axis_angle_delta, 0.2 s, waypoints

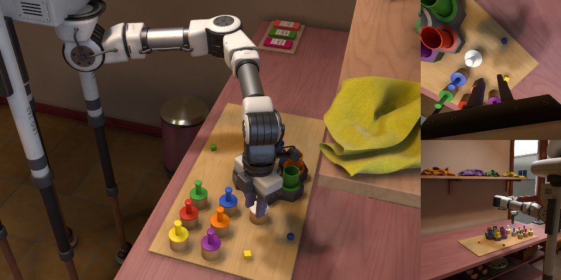R 759 -215 110, 0 0 -100, 79 -61 0, 28. Base. Camera 895 -938 888, -25 74 -62, 95 32 0

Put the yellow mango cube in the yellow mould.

position: 0.2 -3.7 -1.7; rotation: 0.00 0.00 -1.00 10.0
base: 0.0 0.0 0.0
